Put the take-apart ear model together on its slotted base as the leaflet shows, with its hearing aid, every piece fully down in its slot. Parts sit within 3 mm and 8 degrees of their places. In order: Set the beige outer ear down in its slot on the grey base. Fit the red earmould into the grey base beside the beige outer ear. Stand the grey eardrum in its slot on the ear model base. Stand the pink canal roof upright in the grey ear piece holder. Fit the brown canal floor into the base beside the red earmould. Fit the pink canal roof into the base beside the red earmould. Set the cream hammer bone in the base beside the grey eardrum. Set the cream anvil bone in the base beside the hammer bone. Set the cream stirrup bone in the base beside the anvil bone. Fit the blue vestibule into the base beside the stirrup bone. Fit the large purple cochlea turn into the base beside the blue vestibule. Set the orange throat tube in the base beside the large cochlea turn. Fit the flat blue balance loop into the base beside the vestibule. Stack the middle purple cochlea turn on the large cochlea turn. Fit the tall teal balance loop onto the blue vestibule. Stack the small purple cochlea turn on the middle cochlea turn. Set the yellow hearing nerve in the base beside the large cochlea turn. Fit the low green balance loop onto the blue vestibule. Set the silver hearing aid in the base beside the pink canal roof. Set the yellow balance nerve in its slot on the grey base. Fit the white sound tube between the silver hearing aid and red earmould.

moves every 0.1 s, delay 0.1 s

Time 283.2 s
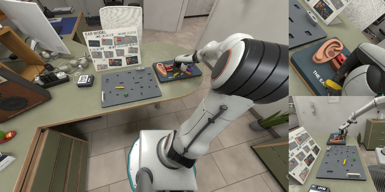C556 R566637396499600504445496583004t521548677i523584679m508562605r486557594l470556585e549533283

Rt500503499i500496499r500500499
Rt501508497i501491497m501500497r500500496l500500497
R500497499t501514495i501486494m501500495
R500493499r500500496l501500496
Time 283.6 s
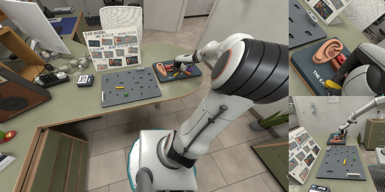C556 R566637396499600504445496583002t522548676i523582678m509562603r486557591l470556582e549533283

R503486501t501515495i502486495m500500495r499500496l501501496
R508479504m500500496r499500496
R516475509499501500500m500500496r500501496l501501497
R527476514t502514496m500500496r500501496l500501497
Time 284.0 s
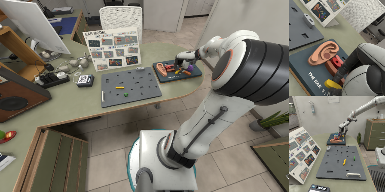C556 R571628399499600504446496584002t521549676i522583678m509563597r486558586l470557578e550533283

R537480520498501500500
R545486524m500500496r500501496l500501497
R547493526498501500500m500500496r500501496l500501497
R549497526498501499500
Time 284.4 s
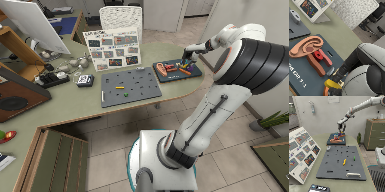C556 R591623409498600500447499585002t521549676i522582678m509563592r486559581l469559574e559539295

R548500525499501499500m500501496r499502498l500501498
R546501524499501499500
R540506521499501499500
R531512517
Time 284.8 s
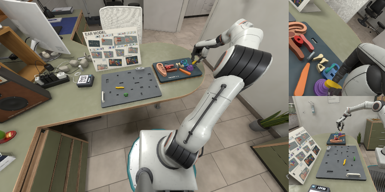C556 R609625419499600497447501585003t521549676i522582678m510564589r486560580l469559572e572551309

R521518511
R510520506
R503519502
R500514500
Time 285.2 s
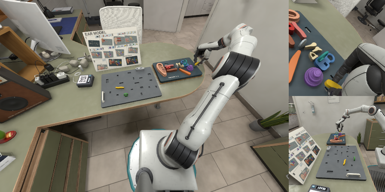C556 R614634421499600498447501585003t521549676i522582678m510564589r486560580l469559572e576558313

R499508499
hold
hold
hold
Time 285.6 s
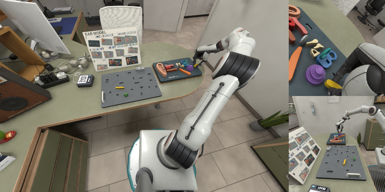C556 R614635421499600498448501585003t521549676i522582678m510564589r486560580l469559572e576557313

hold
hold
hold
R498499499
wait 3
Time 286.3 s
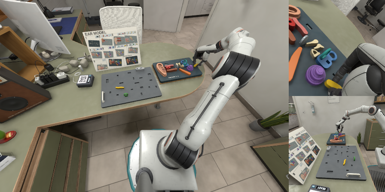C556 R613635421499600498448501585003t521549676i522582678m510564589r486560580l469559572e576557313

R499500500
R499502500499499501500
R499504500
R500504499
R500503499
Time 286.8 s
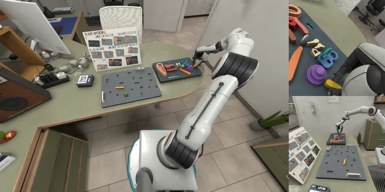C556 R613637421498600497447502585003t521549676i522582678m510564589r486560580l469559572e576559314

R500503499
R499503499
R499503499
R499504499
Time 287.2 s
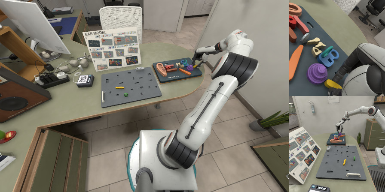C556 R613639421499600497447502585003t521549676i522582678m510564589r486560580l469559572e576559314

R499504499
R500502499
R500502499
hold
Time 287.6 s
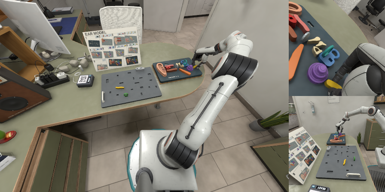C556 R613639422498600498447501585003t521549676i523582678m510564589r486560580l469559572e577559314

hold
hold
R500501499t501510497i502491497
R499500499t500502499i500498499
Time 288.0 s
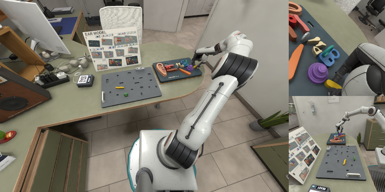C556 R613639422498600498447501585003t521549676i523582678m510564589r486560580l469559572e577559315

R499499499t500499500i500501500
Rt500499500i499502500
Rt500499500
Rt500498500i499502500
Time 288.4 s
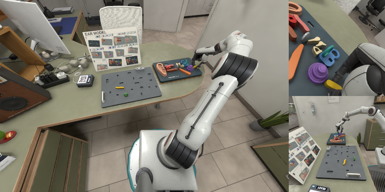C556 R613639421498600497447501585006t521546676i522584678m510564589r486560580l469559572e577559314

Ri500502500
R500495499i500503500
R499489499t501502501i500501501m499498517r500497514l501496512
R498482498t501503500i500498500m499498516
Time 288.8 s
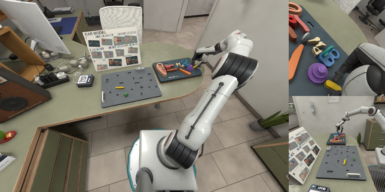C556 R613638421498600497447501585008t521545676i522587678m509562592r486559583l469558575e576559314

R496477497t501508498i501492498m500499509r500499508l501498507
R488475493t500501500i500499500m500500503r500500503l501500503
R478478488501501500500m500500502
R466484482501503500500
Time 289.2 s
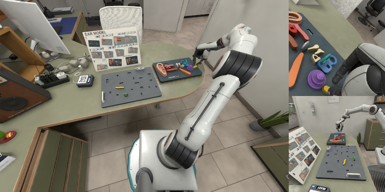C556 R606627418499600499448501585003t521548677i523584678m509561605r486557593l470555585e572552310

R458490478500504500500
R454495476500503500500
R452498475500503501500
R452499474500503501500
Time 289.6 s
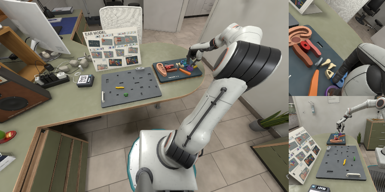C556 R586626408498600499453500588004t521548677i523585678m509562606r486557594l470555585e559539296

R451499474500504500500
R451499474501504500500
R453499475501503501500
R453499475500503501500
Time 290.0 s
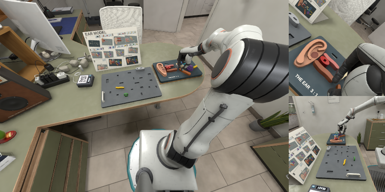C556 R566626398498600501458499591004t521548677i523585678m509562606r486557594l470555585e547532280

R452499475500503501500
R452499474500503500500
R453499475500503500500
R452499475500503501500
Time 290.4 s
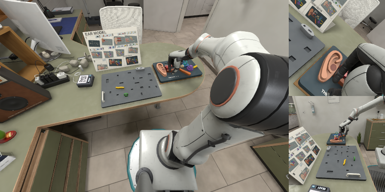C556 R547626389499600501463498593004t521548677i523585678m509562606r486557594l470555585e540529264

R453500475500503501500
R452500474501504501500
R453499475501504501500
R452499475500503501500
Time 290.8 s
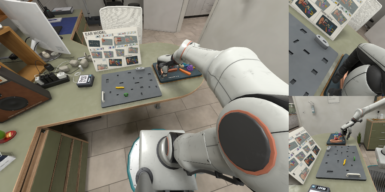C556 R524626377499600503469497595004t521548677i523585678m509562606r486557594l470555585e538530248

R453499476500503501500
R453499476500503501500
R453499475500503501500
R452500475500504501500
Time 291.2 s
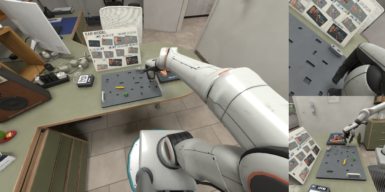C556 R506626368499600504473496596004t521548677i523585678m509562606r486557594l470555585e544532239

R452500475500504501500
R452499476500504502500
R453500476500503502500
R454501476500503501500
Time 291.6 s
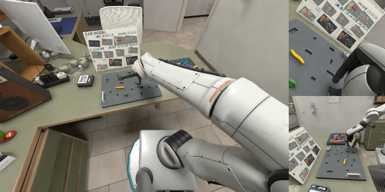C556 R482626356499600505479495598004t521548677i523585678m509562606r486557594l470555585e552532240

R456502478500503501500
R464507482500503501500
R474512487499502501500
R485513492
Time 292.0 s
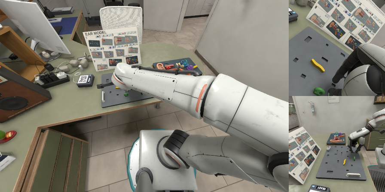C556 R468624346500600506484494598004t521548677i523585678m509562606r486557594l470555585e552526246

R494510496
R500506499
hold
hold
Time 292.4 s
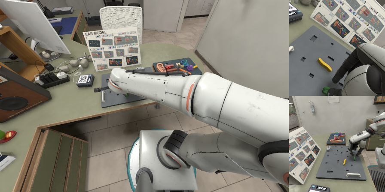C556 R467627345499600505483495598004t521548677i523585678m509562606r486557594l470555585e551525247

hold
hold
hold
R502500501
hold
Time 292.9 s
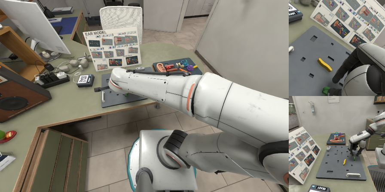C556 R468627346499600505483495598004t521548677i523585678m509562606r486557594l470555585e551526247

R502500500
hold
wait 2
R501501500
R501507500
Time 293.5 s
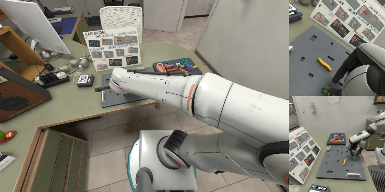C556 R468627346499600505483495598004t521548677i523585678m509562606r486557594l470555585e551526247

R502511499
R502512499
R501510500t500503500i500497500
R500506500t500506500i500495500
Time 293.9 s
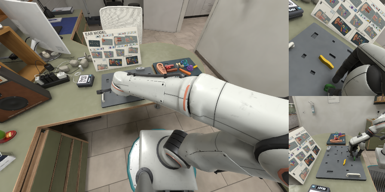C556 R468632346499600505483495598003t521548677i523584678m509562606r486557594l470555585e549525248

R500502500i500495500
Rt500505500i501495500
Rt500505500i501495500
Rt500503499i500497499
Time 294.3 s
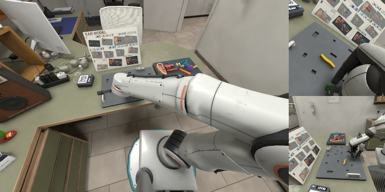C556 R468632346499600505483495598000t522553677i523579679m509562606r486557594l470555585e549525248

Rt501506497i501494497m500500497r500501498l500500498
Rt501510496i502491496m500499495r500500496l501500496
Rr500500496
R501499500i501491497m500500495r500500496l501501496
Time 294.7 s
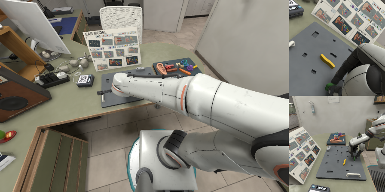C556 R468633346499600505483495598000t522554676i524579678m509561601r486557590l470555581e549525248

R501494500m500500495r500500496l501501496
R501488500r500501496
R502480500m500500496r500501496l500501497
R505474502m500500496r500501496l500501497
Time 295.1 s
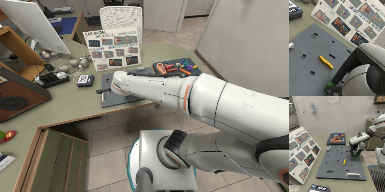C556 R468626346499600505483494598000t522554676i523578678m509561595r486558585l470557577e551526247

R512469507
R520468513m500500496r500501496l500501497
R530470519499501500500
R538473524m500501497r499502498l500501498
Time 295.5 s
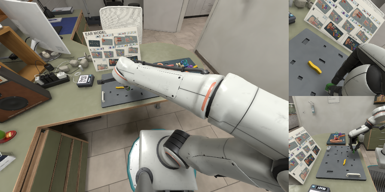C556 R478613352498600504484495599000t522554676i523578678m509562591r486559581l469558573e554527240

R542480526
R544486528501500499500m500502498r499502499l500501499
R545494528
R545498528
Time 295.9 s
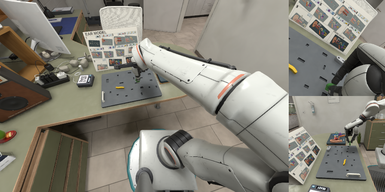C556 R494613365498600505483495598000t522554676i523578678m509564589r486560580l469559572e549532238

R545500528
R545500528
R545500528
R544501528
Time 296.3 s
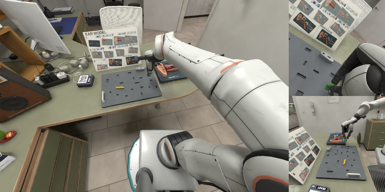C556 R514613377498600505483495598000t522554676i523578678m509564589r486560580l469559572e542531242

R544501528
R545500528
R544500527
R544500527
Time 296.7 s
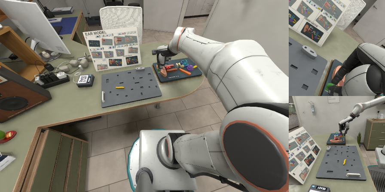C556 R535613391498600505483495598000t522554676i523578678m509564589r486560580l469559572e538529253

R544501528
R544500528
R544500528
R543500527
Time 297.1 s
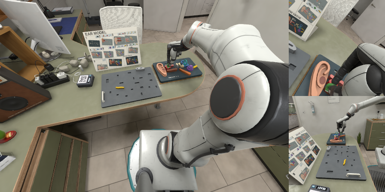C556 R552613402498600505483495598000t522554676i523578678m509564589r486560580l469559572e540529268

R543500527
R543499527
R543499527
R544499527
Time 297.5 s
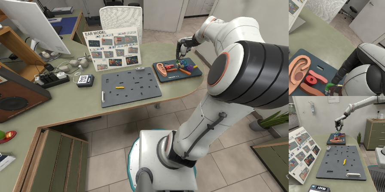C556 R571613414498600505483495598000t522554676i523578678m509564589r486560580l469559572e547532283

R544499527
R543499527
R538500524
R533500520502500499500
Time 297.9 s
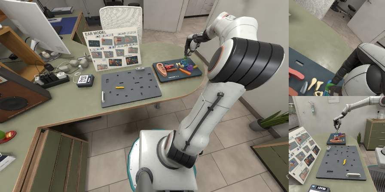C556 R589614425498600504483495598000t522554676i523578678m509564589r486560580l469559572e556539297

R523502514
R514506508
R506512503
R501515501
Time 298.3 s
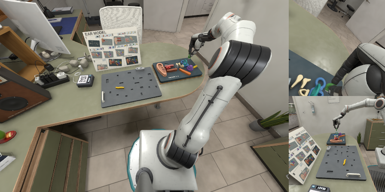C556 R597617430499600506483494598000t522554676i523578678m509564589r486560580l469559572e560543303

R499514499
R499511499
R499505499
R499501499
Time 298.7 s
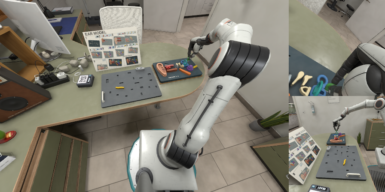C556 R596622430499600506483494598000t522554676i523578678m509564589r486560580l469559572e560543303

hold
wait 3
R499499499
R498499498
hold
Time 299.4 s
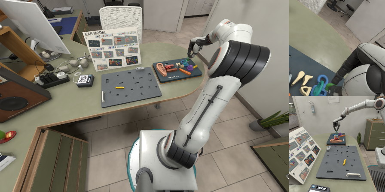C556 R596622429499600506483494598000t522554676i523578678m509564589r486560580l469559572e560543303

hold
hold
R500500500
R500502500500501500500
R500504499
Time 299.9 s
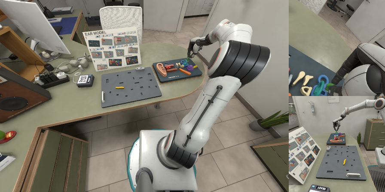C556 R596622430499600506484494598000t522554676i523578678m509564589r486560580l469559572e560543303

R500504499
R500504499500500500500
R500504499
R500504499
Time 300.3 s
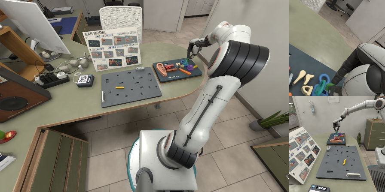C556 R596625430499600506484494599000t522554676i523578678m509564589r486560580l469559572e560543303

R500504499
R500504499
R499504499
R499504499
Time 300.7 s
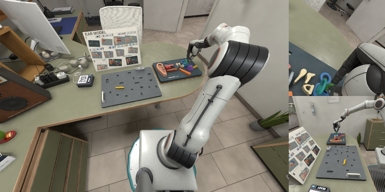C556 R596627429499600506484494599000t522554676i523578678m509564589r486560580l469559572e560544303

R500504499
R500504499
R500504499
R499504499
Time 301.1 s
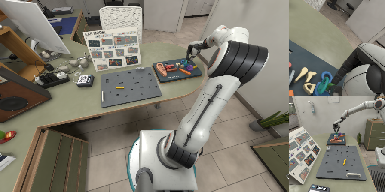C556 R596629429499600506484494599000t522554676i523578678m509564589r486560580l469559572e561544304

R500505499
hold
R500501499
hold
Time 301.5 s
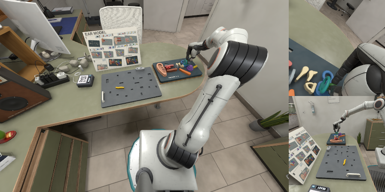C556 R596631429499600506484494599000t521554676i523579678m509564589r486560580l469559572e561544304

hold
Rt500507498i501493498
R500499499t500502499i500498499
Rt500499500i500501500
Rt500499500i500501500
Rt500498500i500502500
Rt500498500i499502500
Rt500498500i499503500
